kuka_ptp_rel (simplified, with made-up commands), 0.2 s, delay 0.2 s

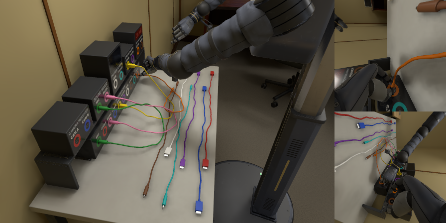R joints 87 70 -123 94 -4 26 9, 542 -310 179, 74 15 -66, -20 98 0, 17, tips 15 24 124, 15 69 126, 6 44 74, -10 41 66, -21 40 59. L joints 50 -3 -89 51 -12 -28 16, 641 -118 52, 77 18 -62, -22 97 0, 0, tips 13 -36 124, 17 -55 126, 7 -45 63, -10 -43 56, -22 -41 51. Torso joints 799. Base. Camera 90 866 673, 30 -73 -61, -92 -38 0

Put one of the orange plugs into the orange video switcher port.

R: PTP_REL {A1 0.04, A2 -0.01, A3 -0.03, A4 0.05, A5 -0.03, A6 -0.06, A7 0.04}
R: GRIP(17.5)
L: PTP_REL {A1 0.38, A2 0.46, A3 -0.48, A4 0.23, A5 1.57, A6 1.05, A7 -0.62}
L: GRIP(5.7)
L: SET_thumb({thumb_x -0.1, thumb_y 3.5, thumb_z 0.0})
L: SET_index({index_x -0.8, index_y -3.3, index_z 0.1})
